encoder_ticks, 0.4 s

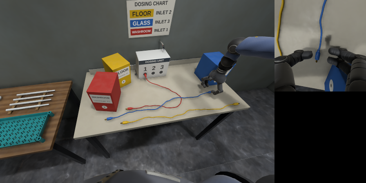R joints 109 61 -127 95 -69 6 100, 730 -570 42, 0 -2 -100, 93 37 -1, 42, tips 0 -33 159, 15 32 160, -15 32 160. Torso joints 673. Base. Head 0 48. Camera 134 -8 687, 66 1 -75, 1 -100 -1
3288,2748,600,3133,1259,2113,3190,42,0,-33,159,15,32,160,-15,32,160,673,0,0,2048,2053,2596

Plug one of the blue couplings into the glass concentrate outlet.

3278,2750,592,3125,1271,2106,3195,43,0,-34,159,15,32,160,-15,32,160,673,0,0,2048,2053,2595
